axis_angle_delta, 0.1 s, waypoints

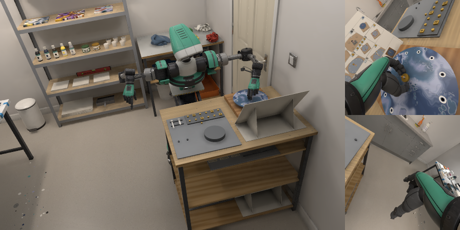R 400 -475 177, -1 0 -100, 94 -35 0, 70, tips 15 -12 123, 16 102 125, 6 44 74, -10 40 66, -22 39 60. L 487 376 78, 0 0 -100, -80 60 0, 34, tips 15 -22 124, 24 -72 125, 6 -71 125, -10 -41 61, -22 -40 55. Base. Camera 2097 -416 1246, -80 10 -59, 21 97 -12

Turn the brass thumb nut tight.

right position: 0.1 0.0 -0.1; rotation: 0.84 -0.07 0.54 0.7; gripper: 7.0; thumb: 0.0 0.0 0.0; index: 0.0 0.3 -0.1; middle: 0.0 0.0 0.1; ring: 0.0 0.0 0.0; little: 0.0 0.0 0.0
left position: 0.0 0.1 0.0; gripper: 3.4; thumb: 0.0 0.0 0.0; index: 0.0 -0.1 0.0; middle: 0.0 -0.1 0.0; ring: 0.0 0.2 0.2; little: 0.1 0.0 0.3
base: 0.0 0.0 0.0
